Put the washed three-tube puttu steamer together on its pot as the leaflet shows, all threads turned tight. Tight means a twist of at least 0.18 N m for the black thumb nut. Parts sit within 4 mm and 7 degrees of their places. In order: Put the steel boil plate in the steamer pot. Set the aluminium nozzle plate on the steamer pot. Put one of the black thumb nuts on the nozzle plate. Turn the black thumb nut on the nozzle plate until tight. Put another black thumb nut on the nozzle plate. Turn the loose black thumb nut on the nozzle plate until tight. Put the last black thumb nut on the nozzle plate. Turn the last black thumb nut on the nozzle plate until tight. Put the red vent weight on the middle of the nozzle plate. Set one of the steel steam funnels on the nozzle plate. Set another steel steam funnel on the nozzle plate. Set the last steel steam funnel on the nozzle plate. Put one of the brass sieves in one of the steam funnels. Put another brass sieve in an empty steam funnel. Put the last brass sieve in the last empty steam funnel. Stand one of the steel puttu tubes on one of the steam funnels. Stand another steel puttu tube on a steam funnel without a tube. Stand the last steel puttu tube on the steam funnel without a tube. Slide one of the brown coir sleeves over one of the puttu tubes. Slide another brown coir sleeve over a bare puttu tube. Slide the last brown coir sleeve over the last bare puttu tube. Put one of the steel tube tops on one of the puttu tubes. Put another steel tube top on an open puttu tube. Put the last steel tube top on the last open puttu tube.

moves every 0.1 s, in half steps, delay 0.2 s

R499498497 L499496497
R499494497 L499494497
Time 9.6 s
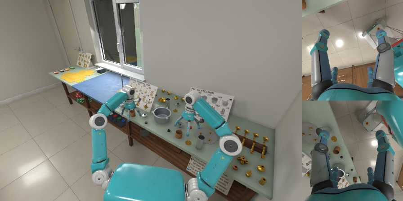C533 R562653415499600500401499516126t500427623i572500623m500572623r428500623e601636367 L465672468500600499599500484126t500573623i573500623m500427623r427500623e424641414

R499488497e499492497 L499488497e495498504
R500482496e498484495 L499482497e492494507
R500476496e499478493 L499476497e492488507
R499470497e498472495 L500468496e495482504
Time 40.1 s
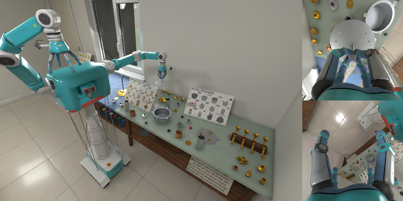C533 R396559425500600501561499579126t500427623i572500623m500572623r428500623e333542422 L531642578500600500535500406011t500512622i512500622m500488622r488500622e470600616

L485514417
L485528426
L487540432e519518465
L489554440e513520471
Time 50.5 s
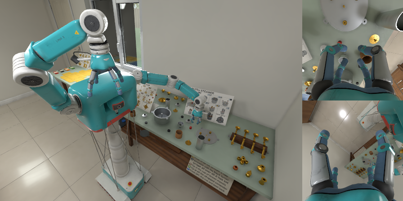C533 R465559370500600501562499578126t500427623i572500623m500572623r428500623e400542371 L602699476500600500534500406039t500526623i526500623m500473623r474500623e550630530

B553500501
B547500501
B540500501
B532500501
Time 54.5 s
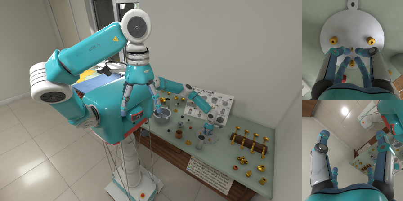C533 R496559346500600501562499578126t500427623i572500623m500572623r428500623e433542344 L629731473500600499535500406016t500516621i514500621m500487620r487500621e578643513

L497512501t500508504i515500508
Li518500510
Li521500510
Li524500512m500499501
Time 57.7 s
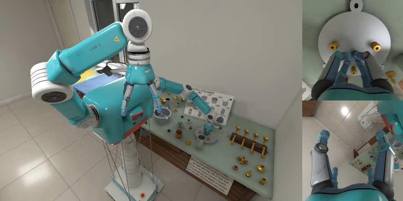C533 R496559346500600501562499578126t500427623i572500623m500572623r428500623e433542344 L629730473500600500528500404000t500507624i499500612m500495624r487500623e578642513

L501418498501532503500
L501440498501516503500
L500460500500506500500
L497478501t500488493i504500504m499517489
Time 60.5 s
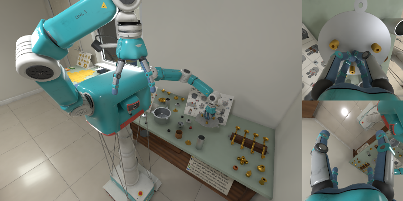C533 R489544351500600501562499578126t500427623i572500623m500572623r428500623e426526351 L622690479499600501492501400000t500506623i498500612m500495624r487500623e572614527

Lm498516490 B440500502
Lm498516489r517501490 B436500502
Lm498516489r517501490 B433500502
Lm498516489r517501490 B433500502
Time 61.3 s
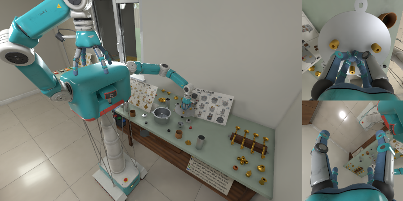C533 R447544385500600501562499579126t500427623i572500623m500572623r428500623e385526383 L580689512500600501493501400000t500506623i498500612m500495623r487500623e530614560

Lm498516489r517501490 B452500500
Lm498516489r517501490 B459500500
Lm498516489r517501490 B468500500
Lm498516490r517501490 B478500500
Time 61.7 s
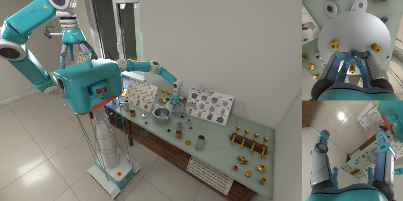C533 R428543400501600501561499579126t500427623i572500623m500572623r428500623e366526398 L561689528500600500493500400000t500506623i498500612m500495624r487500623e511614575

Lm498516490r517501490 B488500500
Lm498516490r517501490
Lt499489494m498516490r517501490
Lt499489494m498516490r517501490
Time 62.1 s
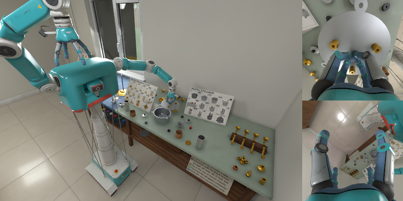C533 R420543407501600501561499579126t500427623i572500623m500572623r428500623e358526404 L553689534500600500493500400000t500506623i498500612m500495624r487500623e503614582

Lt499489494m498516490r517501490
R494496503 Lt499489493i504501504m498516490r517501490
Lt499489493i504501504m498516490r517501490
Lt499489493i504501504m498516490r517501490
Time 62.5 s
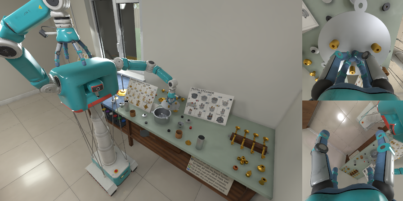C533 R421544406500600501561499579126t500427623i572500623m500572623r428500623e358526404 L553690534499600501493501400000t500507624i498500612m500495624r487500623e503614582

Li504501504m498516490r517501490
Lt499489494i504501504m498516490r517501490
Lt499489494i504501504m498516490r517501490
L498496508500502500500t499489494i504501504m498516490r517501490
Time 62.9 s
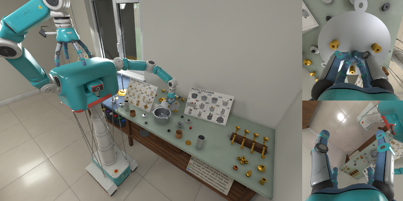C533 R421544406500600501561499579126t500427623i572500623m500572623r428500623e358526404 L553690534499600501493501400000t500506623i498500612m500495624r487500623e503614582

L498500517500504500500t499489493i504501504m498516490r517501490
L496508532500516500500t499489493i504501504m498516490r517501490
L495518547500532500500t499489493i504501504m498516490r517501490
L493526551500536500500i504501504m498516490r517501490
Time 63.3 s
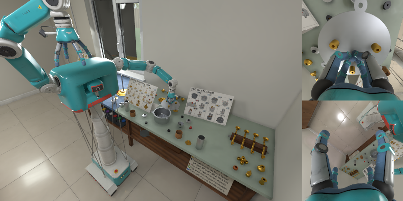C533 R421544406500600501561499579126t500427623i572500623m500572623r428500623e358526404 L553690536499600501492501400000t500507624i498500612m500495624r487500623e502614583

L495532538498530499500t499489494i504501504m498516490r517501490
L497528523500520500500t499489494i504501504m498516490r517501490
L497520510500508500500t499489494i504501504m498515490r517501490
L499508502t499489493i506500505m498516490r518501489
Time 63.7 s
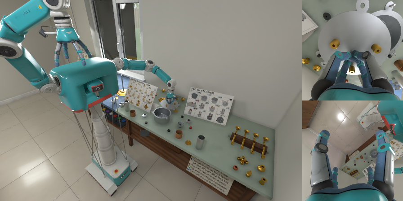C533 R421544406500600501561499579126t500427623i572500623m500572623r428500623e358526404 L552697545500600500469500405000t500506623i498500612m500495624r487500623e500615587

L499502502t499489493m498516490r517501490
Lt499489493m498516490r517502490
Lm498516490r518502490
Lm498516490r518502490
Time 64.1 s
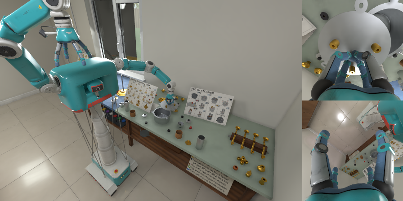C533 R421544406500600501561499579126t500427623i572500623m500572623r428500623e358526404 L552700546500600500465500406000t500507624i498500612m500495624r487500623e500617587

Lm498516490r518502490
Lm498516490r518502489
L491494495m498516490r518502489
L480496487m498516490r518502489
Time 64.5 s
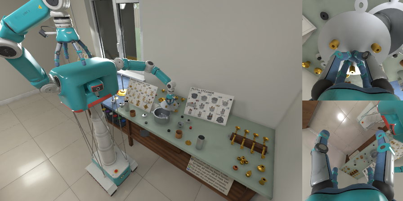C533 R421544406500600501561499579126t500427623i572500623m500572623r428500623e358526404 L552700546500600500465500406000t500507623i498500612m500495624r487500623e500617587

L472498480m498516490r518502489
L468500476498500499500m498516490r518502489
L465502472m498516490r518502489
L462502473m498516490r518502489
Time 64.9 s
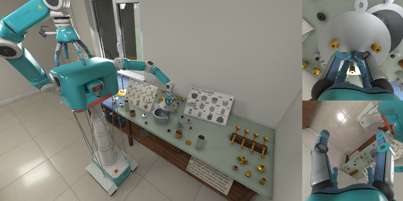C533 R421544406500600501561499579126t500427623i572500623m500572623r428500623e358526404 L549701544500600500465500406000t500507623i498500612m500495624r487500623e499617588

L462502470m498516490r518502489
L463502471497500501500m498516490r518502489
L464504474t499489494m498516490r518502489
L469504477m498515490r518502489
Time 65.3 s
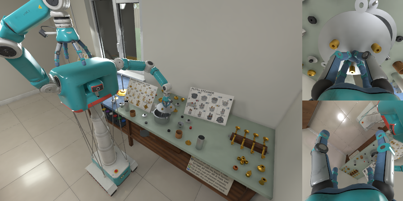C533 R421544406500600501561499579126t500427623i572500623m500572623r428500623e358526404 L541702537500600500465500406000t500507623i498500612m500495624r487500623e499617588

L475506482m498515490r518502489
L482506488t499489493m498515490r518502489
L488504493t499489493m498515490r518502489
Lt499489493m498515490r518502489
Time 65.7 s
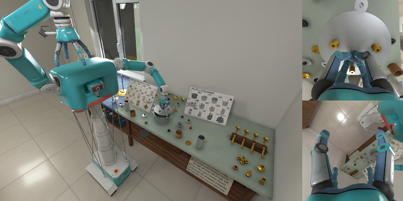C533 R421544406500600501561499579126t500427623i572500623m500572623r428500623e358526404 L535704532500600498465499406000t500507624i498500612m500495624r487500623e499619588

Lm498515490r518502489
Lm498515490r518502489
L500494500m498515490r518502489
L499496502498500499500t499489494m498515490r518502489
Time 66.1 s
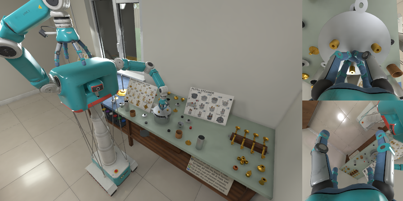C533 R421544406500600501561499579126t500427623i572500623m500572623r428500623e358526404 L533706531500600498465499406000t500507623i498500612m500495624r487500623e499620588

L500500504494500499500m498515490r518502489
L501508507494498499500m498515490r518502489
L500514504t499489493m498515490r518502489
L497514501t499489493m498515490r518502489
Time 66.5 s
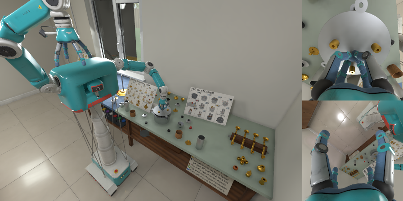C533 R421544406500600501561499579126t500427623i572500623m500572623r428500623e358526404 L533706532500600496465497406000t500507624i498500612m500495624r487500623e498620588

L497506501t499489493m498515490r517502489
Lt499489494m498515491r518502489
Lt499489494m498515491r517502490
Lt499489494m498515491r518502490
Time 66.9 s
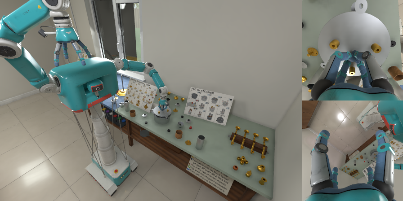C533 R420544406500600501561499579126t500427623i572500623m500572623r428500623e358526404 L534708532501600495466496406000t500506623i498500611m500495623r487500623e498621588

L497500501m498515491r518502490
L497490501t499489493m498515490r518502489
L497486501m498515490r518502489
L500488500500496500500t499489493m498515490r518502489
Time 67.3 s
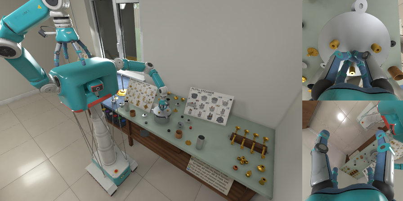C533 R421544406500600501561499579126t500427623i572500623m500572623r428500623e358526404 L534708532501600495466496406000t500506624i498500611m500495624r487500623e498621589

L498498499500494500500t499489494i506501506m498515491r518502489
L497510501t499489494i506501506m498515491r518502489
L499514502t499489494i506501506m498515491r518502489
Lt499489493i507501506m498515490r518502489
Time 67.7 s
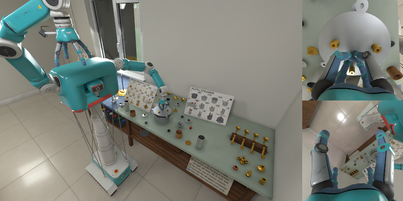C533 R421544406500600501561499579126t500427623i572500623m500572623r428500623e358526404 L533707532501600495468496405000t500507623i498500612m500495624r487500623e498620589

Lt499489493m498515490r518502489
Lt499489493m498515490r518502489
Li508501507m498515490r518502489
L498502504t499489494m498515491r518502490
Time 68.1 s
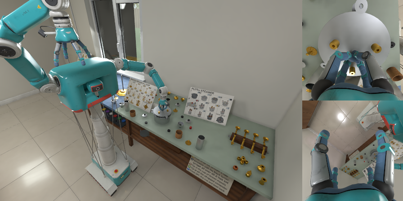C533 R420544406501600501561499579126t500427623i572500623m500572623r428500623e358526404 L534708532501600495469496405000t500506623i498500611m500496623r487500623e498621588

L498490504t499489494m498515491r518502490
L499486502500504500500t499489494i508501507m498515491r518502489
L500488500498510499500t499489493i506500505m498515490r518503489
L498498499500510500500t499489493m498515490r518503489
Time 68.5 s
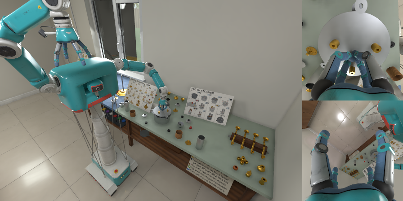C533 R421544406500600501561499579126t500427623i572500623m500572623r428500623e358526404 L533708532500600495469496405000t500507624i498500612m500495624r487500623e498621589

L497510501500506500500t499489493m498515490r518503489
L497512501t499489493m498515490r518503489
L499506502m498515490r518503489
Lt499489493m498515490r518503489
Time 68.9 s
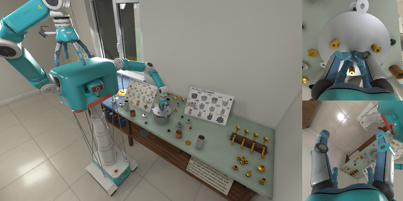C533 R421544406500600501561499579126t500427623i572500623m500572623r428500623e358526404 L533708532500600495463495407000t500507623i498500612m500495624r487500623e498621588

Lm498515490r518503489
Lm498515490r518503489
L498498499m498515490r518503489
L500504500m498515490r518503489
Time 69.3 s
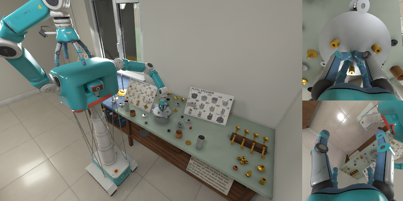C533 R421544406500600501561499579126t500427623i572500623m500572623r428500623e358526404 L533710532500600495463495407000t500507623i498500612m500495624r487500623e498622588

L499510502m498515490r518503489
L497512501t499489494m498515491r518503489
L497508501t499489494m498515491r518503489
Lt499489494m498515491r518503489
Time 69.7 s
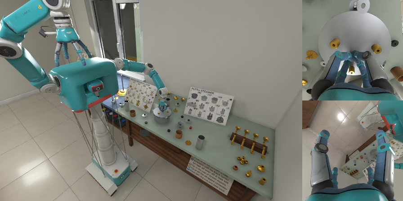C533 R421544406500600501561499579126t500427623i572500623m500572623r428500623e358526404 L534712532500600495463495407000t500507623i498500612m500495624r487500623e498623588

L499498502t499489493m498515490r518503489
Lt499489493m498515490r518503489
Lt499489493m498515490r518503489
L499492502t499489494m498515491r518503490
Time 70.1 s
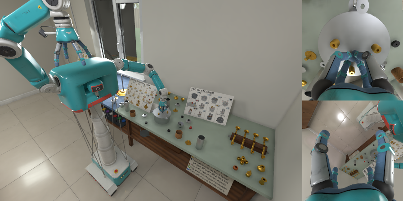C533 R421544406500600501561499579126t500427623i572500623m500572623r428500623e358526404 L533713532500600495463495407000t500507624i498500611m500495624r487500623e498624587

L499482502t499489494i506500506m498515491r518503490
L500472500t499489494m498515491r519503489
L500468500t499489493m498515490r518504489
L498470499t499489493i506500505m498515490r518504489
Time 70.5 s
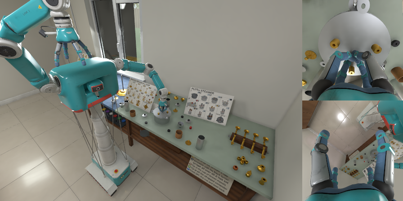C533 R421544406500600501561499579126t500427623i572500623m500572623r428500623e358526404 L533712532500600495463495407000t500507624i498500612m500495624r487500623e498623588

L498474499t499489493m498515490r518504489
L499480502500496500500t499489493m498515490r518504489
L499488502500488500500t499489493m498515490r518504489
L499492502500482500500t499489493m498515490r518504489
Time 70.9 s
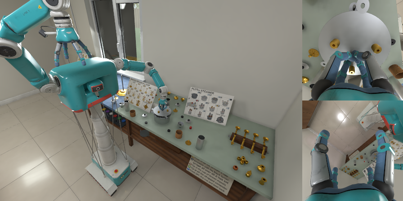C533 R421544406500600501561499579126t500427623i572500623m500572623r428500623e358526404 L533707532500600495463495407000t500507623i498500612m500495624r487500623e498620589

L499494502500482500500t499489494m498515491r518504489
L499496502500486500500t499489494m498515491r518504489
L497496501t499489494m498515491r518504489
Lt499489493m498515490r518504489
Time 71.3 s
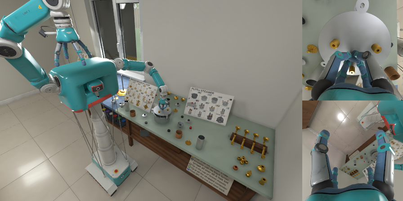C533 R421544406500600501561499579126t500427623i572500623m500572623r428500623e358526404 L534706532501600495474496404000t500507623i498500612m500495624r487500623e498619590

Lt499488493m498515490r518504489
Lt499488493m498515490r518504489
L498498499t499489494m498515491r518504489
L496502498504502497500t499489494m498515491r518504489
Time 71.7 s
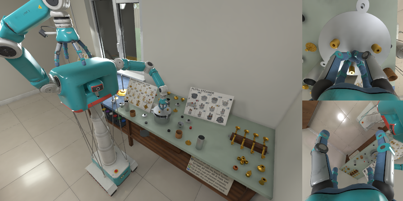C533 R421544406500600501561499579126t500427623i572500623m500572623r428500623e358526404 L533706532501600495476496403000t500507624i498500612m500495624r487500623e498619590

L496504498m498515491r518504489
L498502499501500498500t499488493m498515490r518504489
L499504502t499488493m498515490r518504489
L496510503t499489493m498515490r518504489
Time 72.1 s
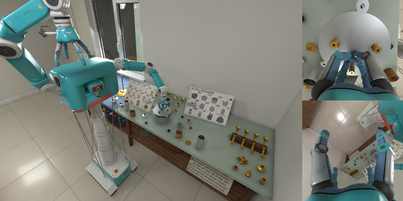C533 R421544406500600501561499579126t500427623i572500623m500572623r428500623e358526404 L533707532502600497475497403000t500507624i498500612m500495624r487500623e498620589

L497510501m498515491r518504489
Lm498515491r518504489
Lt499489494m498515491r518504489
Lt499489494m498515491r518504489
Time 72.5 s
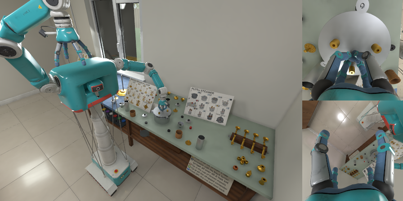C533 R421544406500600501561499579126t500427623i572500623m500572623r428500623e358526404 L533710532503600497476498403000t500507624i498500612m500495624r487500623e498622588

Lt499489494m498515491r518504489
L497498501t499488493m497515490r518504489
L497504501t499488493m497515490r518504489
L499510502t499489493m497515490r518504489
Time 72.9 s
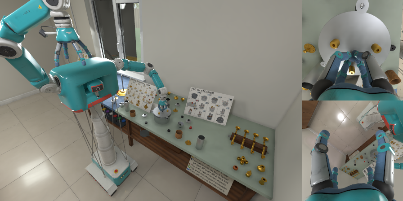C533 R421544406500600501561499579126t500427623i572500623m500572623r428500623e358526404 L533710532503600497476498403000t500507624i498500612m500495624r487500623e498622588

L499512502m497515491r518504489
L499508502t499489494m497515491r518504489
Lt499489494m497514491r518504489
L497498501t499489493m497514490r517504489
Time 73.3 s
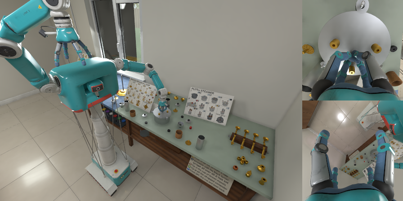C533 R421544406500600501561499579126t500427623i572500623m500572623r428500623e358526404 L533713532503600497476497403000t500507624i498500612m500495624r487500623e497624587

Lt499489493m497514491r518504489
Lt499489493m497514491r518505489
L497500501t500494497i503500503m499508496r509502496
Lt500500501i500500501m500500501r500500501
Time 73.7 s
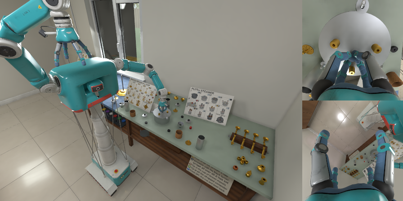C533 R421544406500600501561499579126t500427623i572500623m500572623r428500623e358526404 L533713532503600497476497403000t500507623i498500612m500495623r487500623e497624587

Lt500502500i502500501m500499500r499500500
Lt500503500i503500501m500498500r498500500
Lt500504499i505500501m500497499r497500499
Lt500510500i514500506m500488499r492500500
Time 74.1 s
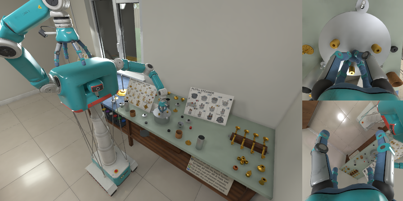C533 R421544406500600501561499579126t500427623i572500623m500572623r428500623e358526404 L533713532503600497476497403001t500508624i498500612m500494625r486500624e497624587

Lt500517500i532500511m500477498r484500500
Lt500520500i547500511m500476499r481500500
Lt500514499i541500508m500483500r487500500
Li515500502r495500500
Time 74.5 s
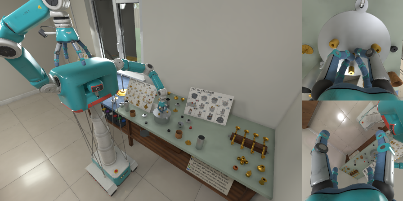C533 R420544406500600501561499579126t500427623i572500623m500572623r428500623e358526404 L533713532503600497476497403020t500518624i507500614m500484623r479500623e497624587

Li506500501
Lm500499500
Li505500502
L504498502
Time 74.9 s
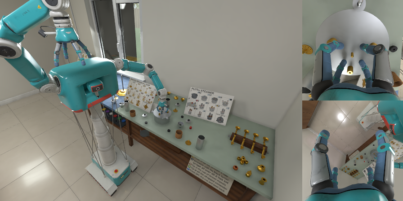C533 R420544406500600501561499579126t500427623i572500623m500572623r428500623e358526404 L532713532503600497475497403050t500532623i536500622m500468623r467500623e497624587

Li506500502
L504498502
L504490502i507500501
L504476502
